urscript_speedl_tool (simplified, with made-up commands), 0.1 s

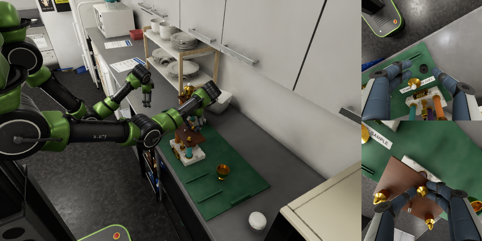R 58 698 824, 0 100 0, 93 0 -38, 18, tips 0 -18 145, 12 18 147, -12 16 147. L -196 714 1075, 0 100 0, 9 0 100, 39, tips 0 28 145, 12 -28 147, -12 -28 146. Base. Camera 1856, 0 62 78, 100 1 0

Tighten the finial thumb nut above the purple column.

right: speedl(in_tool([-0.004, -0.004, -0.002, 0.00, -0.02, 0.42]), a=5)
right: rq_move(225)
right: set_thumb([0.000, 0.000, 0.000])
right: set_index([0.000, -0.016, 0.004])
right: set_middle([0.000, 0.000, 0.000])
left: speedl(in_tool([0.000, 0.000, 0.000, 0.00, 0.00, 0.00]), a=5)
left: rq_move(176)
left: set_thumb([0.000, 0.000, 0.000])
left: set_index([0.000, 0.000, 0.000])
left: set_middle([0.000, 0.000, 0.000])
set_base([0.000, 0.000, 0.00])
